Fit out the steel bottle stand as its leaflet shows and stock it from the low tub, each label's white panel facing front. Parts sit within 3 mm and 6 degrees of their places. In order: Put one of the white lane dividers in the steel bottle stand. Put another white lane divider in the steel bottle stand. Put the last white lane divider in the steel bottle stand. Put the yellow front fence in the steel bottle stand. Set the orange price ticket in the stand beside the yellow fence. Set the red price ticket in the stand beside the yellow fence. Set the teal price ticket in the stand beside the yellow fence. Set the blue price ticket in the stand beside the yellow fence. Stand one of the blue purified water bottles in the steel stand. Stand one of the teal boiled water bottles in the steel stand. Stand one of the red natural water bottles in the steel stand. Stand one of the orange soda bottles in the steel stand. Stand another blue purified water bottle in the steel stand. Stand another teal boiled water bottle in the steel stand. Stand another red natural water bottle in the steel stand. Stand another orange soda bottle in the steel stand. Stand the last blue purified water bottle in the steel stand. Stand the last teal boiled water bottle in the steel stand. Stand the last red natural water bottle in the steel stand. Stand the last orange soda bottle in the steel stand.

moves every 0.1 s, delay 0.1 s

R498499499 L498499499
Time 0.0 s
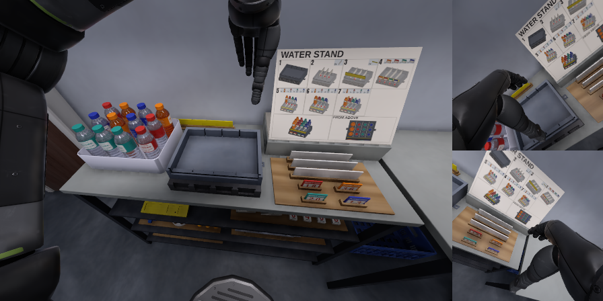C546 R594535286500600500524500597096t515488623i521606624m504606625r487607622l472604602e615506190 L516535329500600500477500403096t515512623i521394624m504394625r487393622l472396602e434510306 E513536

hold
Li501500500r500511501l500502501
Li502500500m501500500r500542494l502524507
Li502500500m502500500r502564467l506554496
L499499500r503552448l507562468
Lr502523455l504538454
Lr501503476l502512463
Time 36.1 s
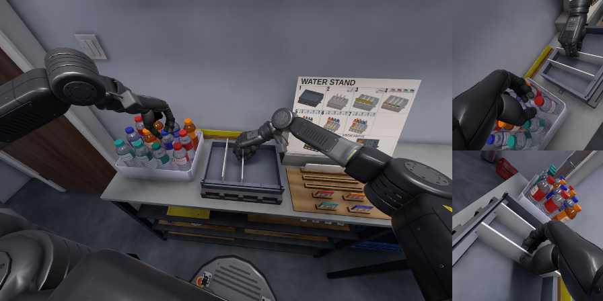C548 R517625353489599502401489509007t515535624i523557625m506557625r490543556l478542551e588573288 L453579341500600500449500414016t515469625i524438625m506438625r490460566l479461560e374554284 E519545

Rm500504500r500497504l500499503
Rr500498506l501498506
R501497499t500499501i500501501r500500504l501499504
R501489499r500500503l500500503
R503479498500501500500r500500502l500500502
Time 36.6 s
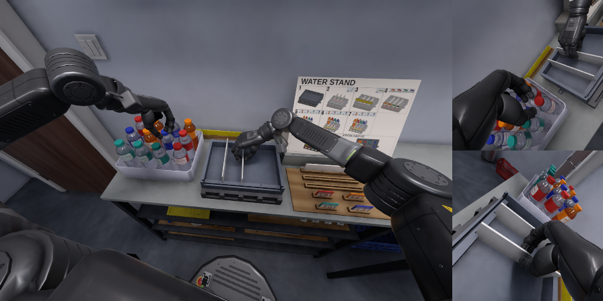C548 R517625353489599502401489509014t515532624i524561625m506561625r490541562l478540556e588573288 L453579341500600500449500414016t515469625i524438625m506438625r490460566l479461560e374554284 E519545

R512473495500506500500r500500502
R525474491500513501500r500500502e534483486
R541482488500521502500r500500502l501500501e549484473
R552491484500527503500i500501500m500501501
R556498482501530503500
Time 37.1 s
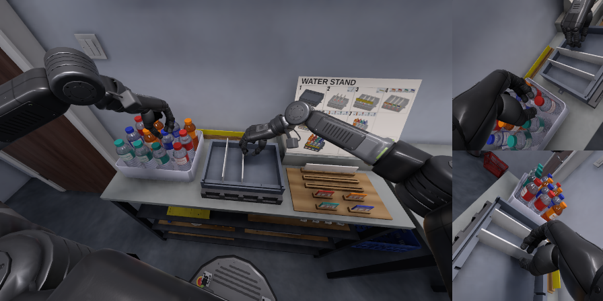C548 R531614349489599506407487535014t515532625i523561626m506561625r490541565l479540558e607565278 L454579341501600500449500414016t515469625i524438625m506438625r490460566l479461560e375554285 E519545

R555499482501531502500m500501500l500499501
R555499484501531502500e540483455
R555500485501531503500e535484454
R556502488502530503500r500500501
R557507492502531502500
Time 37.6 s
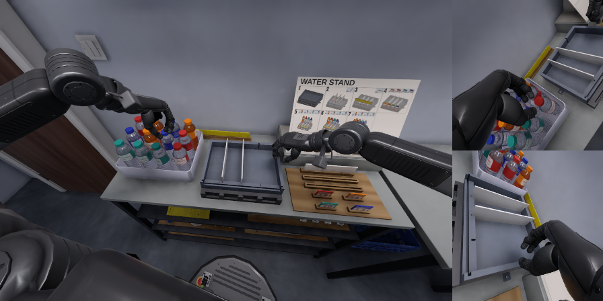C548 R559615342490598515439482577015t515532625i524562626m506562625r490541566l478539559e627559256 L453579341501600500449500414016t515469625i524438625m506438625r490460566l479461560e374554285 E519545

R556510498502531501500
R555513502502531501500
R555514505502531501500
R554515506502530501500
R551515506502529500500
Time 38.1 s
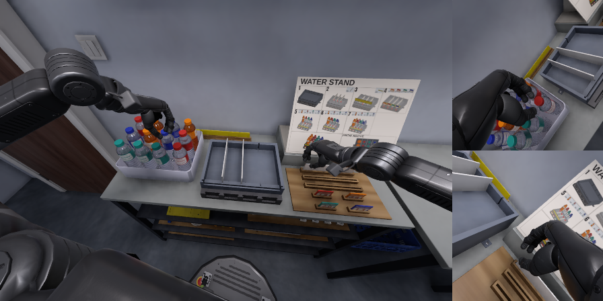C548 R587621343497598522487478597015t515532625i524562626m506562625r490541566l478539559e632565242 L453579341500600500449500414016t515469625i524438625m506438625r490460566l479461560e374554285 E519545

R546514505502525500500t500499500
R540512505502516500500e501506494
R534509505501507500500
R527507504
R521505502
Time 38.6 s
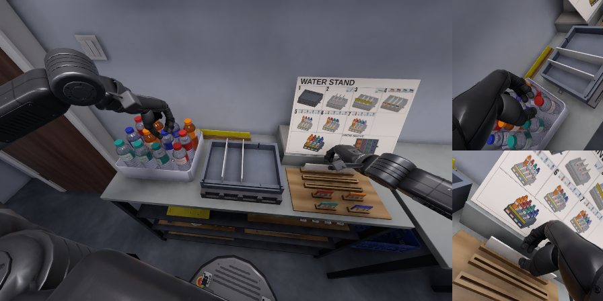C548 R606627346502597524510476597016t515531625i524562626m506562625r490541566l478539559e632568239 L453579341500600500449500414016t515469625i524438625m506438625r490460566l479461560e374554285 E519545

R512503501
hold
hold
hold
hold
hold
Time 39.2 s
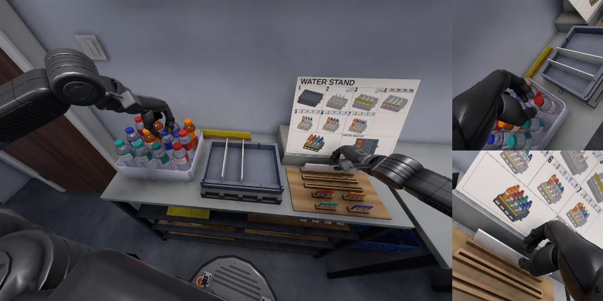C548 R609628346502597524510476597016t515531625i524562626m506562625r490541566l478539559e632568239 L453579341500600500449500414016t515469625i524438625m506438625r490460566l479461560e374554285 E519545

hold
R499500500
hold
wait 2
R501506502506500499500t500502500i500499500m500499500
R502512504511500498500
